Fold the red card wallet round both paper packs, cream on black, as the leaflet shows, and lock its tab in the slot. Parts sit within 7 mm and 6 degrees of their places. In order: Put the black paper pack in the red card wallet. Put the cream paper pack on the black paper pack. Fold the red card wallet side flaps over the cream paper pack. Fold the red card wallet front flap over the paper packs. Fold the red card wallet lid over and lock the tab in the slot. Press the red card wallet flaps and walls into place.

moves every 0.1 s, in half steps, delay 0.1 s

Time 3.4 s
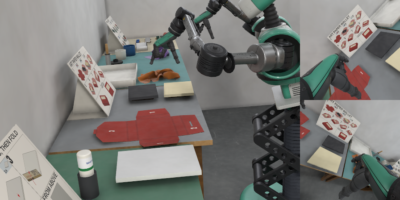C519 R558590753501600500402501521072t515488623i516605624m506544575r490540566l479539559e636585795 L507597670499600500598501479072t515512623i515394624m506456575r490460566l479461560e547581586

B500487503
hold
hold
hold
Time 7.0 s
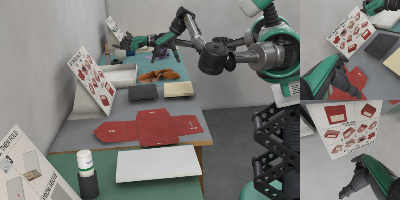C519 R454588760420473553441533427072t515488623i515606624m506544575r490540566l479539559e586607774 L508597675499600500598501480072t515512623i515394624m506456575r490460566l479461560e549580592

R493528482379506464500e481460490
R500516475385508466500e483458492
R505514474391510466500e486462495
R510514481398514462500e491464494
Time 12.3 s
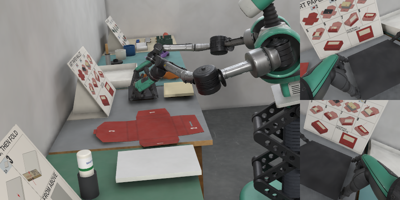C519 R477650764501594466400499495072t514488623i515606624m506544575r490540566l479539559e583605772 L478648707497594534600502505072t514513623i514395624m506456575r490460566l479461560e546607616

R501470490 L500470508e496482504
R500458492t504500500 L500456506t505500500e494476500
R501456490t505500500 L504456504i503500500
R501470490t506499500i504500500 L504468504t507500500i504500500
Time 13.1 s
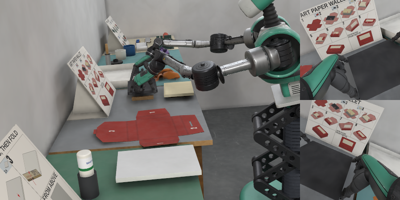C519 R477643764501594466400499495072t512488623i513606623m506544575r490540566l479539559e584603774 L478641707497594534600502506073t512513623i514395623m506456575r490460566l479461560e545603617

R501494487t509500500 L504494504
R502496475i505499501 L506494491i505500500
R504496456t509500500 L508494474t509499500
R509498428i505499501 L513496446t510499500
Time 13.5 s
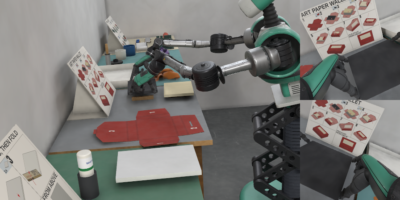C519 R477643762500594466400499496072t514488623i515606624m506544575r490540566l479539559e584603774 L478641705496594533600502506072t513512623i515395623m506456575r490460566l479461560e545603615

R511496402499498501500t509500500i505499501 L516496423
R514496382 L518498404i504501501e521500406
R515496375 L518496398503500500500t507499501i504503501e527494403
R515496372497496500500t510500500 L520496396t506499501i504504502
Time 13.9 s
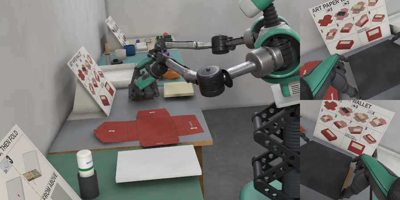C519 R479643745500594467400498495072t514487622i515606624m506544575r490540566l479539559e586605775 L480641688496594533600502506073t514513622i515394623m506456575r490460566l479461560e548604601

R516500374t511501500e486502483 L521498398501500499500t508498501i504505502
R515498372t510501500e480500478 L520498396t512498500i504507502
R515496372497496500500t510503500e477500472 L521498398500500500500i504507502
R516498371t510504501 L521498398t512497501i504508502
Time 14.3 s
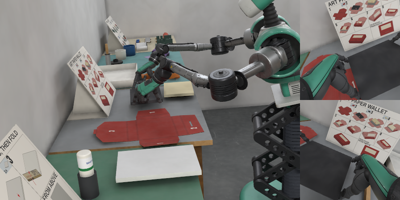C519 R482643723500594467400498495073t515487622i516605624m506544575r490540566l479539559e584606773 L483641666496594533600502507073t514514622i515397624m506456575r490460566l479461560e556603581

R518496372t507505501 L521496398503500500500t508496502i504508503
R518498372t504505501i504500500 L520498396t506495502i504509503
R518498372500496500500t507504501i504500500 L521498398t507494502i504509503
R518498372t507503501 L518496398501500499500t506494501i504509502
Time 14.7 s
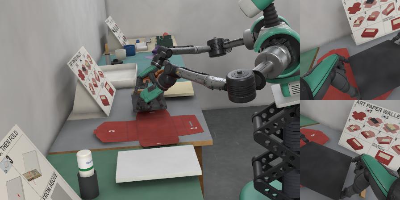C519 R484644701501594467400499494071t512488622i516605624m506544575r490540566l479539559e579607766 L487642643495594534600502508071t515513623i515400625m506456575r490460566l479461560e568600566

R518498372t502504501e468496441 L518496398t506495501
R519498374497498500500t506504501e469496437 L520498399t506495501
R518500375497496500500t506504501i504502500e472498431 L518500401t506496501
R519504379t508503501e476502430 L518506404t504497500i505505501
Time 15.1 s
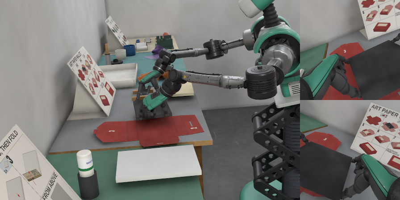C519 R487644679501594467400499493070t510489622i515604624m506544575r490540566l479539559e573607755 L490642621495594533600502510066t516511623i515403626m506456575r490460566l479461560e582595555

R518512387t508503501e480504428 L517512411501502501500t503498500
R517520396e485506432 L516520421
R516522409 L512522433t505499500i506506502
R513518432 L511518455t504499500
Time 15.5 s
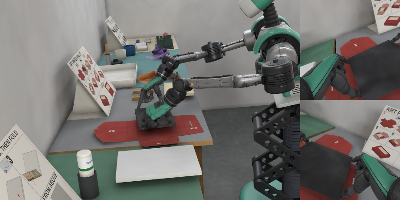C519 R489648659502594467400499492070t511490622i515606623m506544575r490540566l479539559e570607742 L493646602495594533599502510065t515509623i515403625m506456575r490460566l479461560e594589550

R509508450 L507510476t503499500
R507502470t506502501 L504502496
Rt503503501
Rt508502501
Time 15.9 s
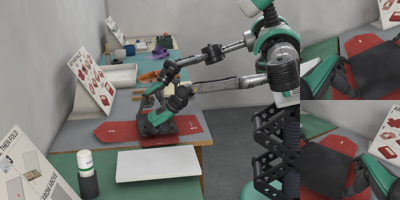C519 R490651653501594467400499492070t510490622i515606623m506544575r490540566l479539559e569608736 L494648596495594533599502510065t515509622i515403626m506456575r490460566l479461560e597588549

hold
Ri505499501
R504496490 L502498513i506505501
R504502490 L500504514
R506510491497500500500 L497512514503506500500
R507514493497502500500 L496516516503508500500i506505502
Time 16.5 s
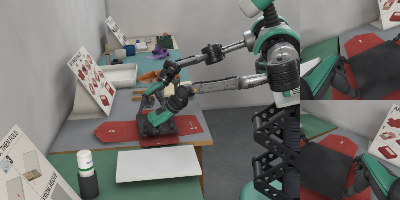C519 R490651653501594467400499492070t511490622i515606623m506544575r490540566l479539559e569609736 L493648595495594533599502511065t515509622i515403626m506456575r490460566l479461560e597588549

R506514494497504500500i506499501 L496516516501510501500
R504506501 L499508504i506506502
R503498511 L501500493
R500494517500498500500i504499501 L504498484i506504501
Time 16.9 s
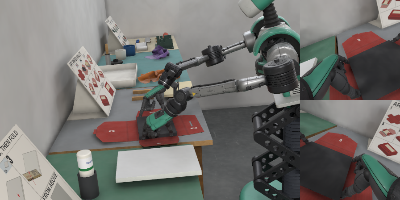C519 R491654654500594466400499495070t512490622i516606624m506544575r490540566l479539559e570611737 L492652596496594534600502507064t516509622i516404626m506456575r490460566l479461560e596589549

R499494521t502502501 L505496483t499502501
Rt501500501i499500500 L503496486t497503501i502500500
Rt499497500i496501499 Lt497503500i496490498
R500500500t500496500 Li494488497
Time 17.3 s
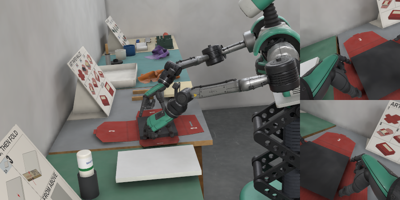C519 R491654657501594466400499494068t517491623i520605624m506544575r490540566l479539559e570611740 L493651593496594534600502506064t517511623i522408627m506456575r490460566l479461560e597588549

Rt501497500i497501500 Li494490497
Rt499499500 Li497495498
Rt498500500
hold
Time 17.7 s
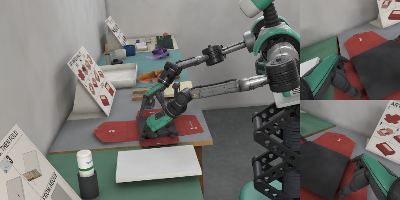C519 R491654657501594466400499494072t518488623i516605624m506544575r490540566l479539559e570611740 L493651593496594534600502506072t515512623i516395624m506456575r490460566l479461560e597588549

L501498501
hold
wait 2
R501486501 L501488499
R501472504 L501474499
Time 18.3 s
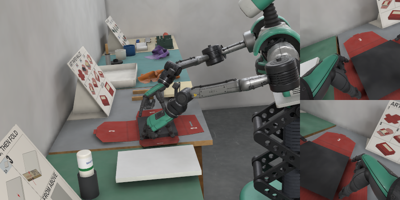C519 R491654657501594466400499494072t516488623i516606623m506544575r490540566l479539559e570611740 L493651593496594534600502506072t515512623i515395624m506456575r490460566l479461560e597588549

R502452510 L503452503
R505442521e498472525 L504440513
R512446545 L512446537
R519462569500502500500 L518462562501502499500
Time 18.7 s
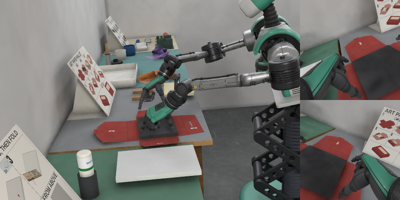C519 R491646659501594466400499494072t515488623i516606623m506544575r490540566l479539559e570608742 L493643593496594534600502506072t515512623i515395624m506456575r490460566l479461560e599587548

R527480590 L524482587
R531492603500502500500 L526490603500504500500
R533498610500502500500e548502594 L529498608
R533498613e554496591 L530498610500504500500
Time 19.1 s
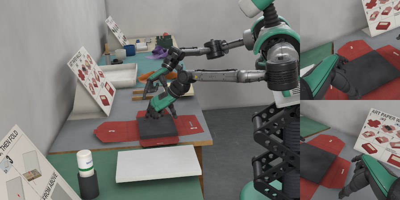C519 R497641678499594466400498496072t515488623i516606623m506544575r490540566l479539559e575607757 L498638612497594534600502504072t515512623i515395624m506456575r490460566l479461560e597587549

R534498611500502497500e559496585 L530496610
R533500610500502497500e562498580 L530498610
R533500610500502500500e566494575 L529498608500502500500e442524528
R531498611500502500500 L529498608500504500500e437522534
